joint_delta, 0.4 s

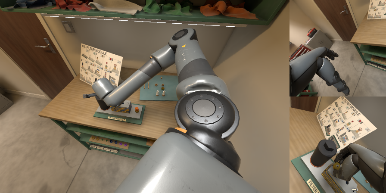R joints 77 75 -101 126 42 -78 123, 538 -246 116, 0 0 -100, 76 -65 0, 23, tips 13 26 123, 25 63 124, 6 67 125, -13 40 58. L joints 20 47 -7 128 39 -97 36, 541 271 255, 0 0 -100, -100 0 0, 96, tips 17 13 122, 29 -106 123, 6 -107 125, -18 -107 121. Torso joints 731. Base. Head -48 48. Camera 101 -60 624, 45 -50 -74, -74 -67 0

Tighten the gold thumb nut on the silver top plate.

R499504499503496505498499t501500500i500501500m500500500r500500502 L501500499500499499501500 B500500500
